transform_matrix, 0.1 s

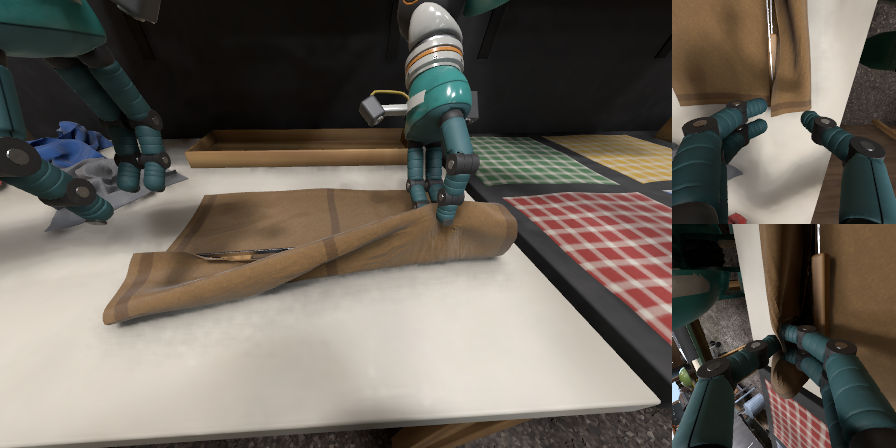R 384 -128 63, -67 1 -74, 74 0 -67, 0, tips 0 -11 144, 12 2 145, -12 1 145. L 360 165 117, -9 0 -100, -100 -1 9, 33, tips 0 25 145, 12 -24 147, -12 -24 146. Base. Head -3 40. Camera 193 -4 211, 77 -4 -64, -5 -100 0
right matrix: 0.003 0.739 -0.674 0.384 1.000 0.001 0.007 -0.128 0.006 -0.674 -0.739 0.063; gripper: 0.000; thumb: 0.000 -0.011 0.144; index: 0.012 0.002 0.145; middle: -0.012 0.001 0.145
left matrix: 0.006 -0.996 -0.085 0.360 -1.000 -0.006 -0.005 0.165 0.004 0.085 -0.996 0.117; gripper: 0.033; thumb: 0.000 0.025 0.145; index: 0.012 -0.024 0.147; middle: -0.012 -0.024 0.146
base: 0.000 0.000 0.000
head: -0.051 0.698

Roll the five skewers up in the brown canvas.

right matrix: 0.003 0.814 -0.581 0.393 1.000 0.000 0.004 -0.128 0.003 -0.581 -0.814 0.064; thumb: 0.000 -0.003 0.140; index: 0.012 -0.004 0.142; middle: -0.012 -0.005 0.142
left matrix: 0.006 -0.996 -0.084 0.360 -1.000 -0.006 -0.005 0.165 0.004 0.084 -0.996 0.118; thumb: 0.000 0.026 0.145; index: 0.012 -0.024 0.146; middle: -0.012 -0.024 0.147
head: -0.049 0.695
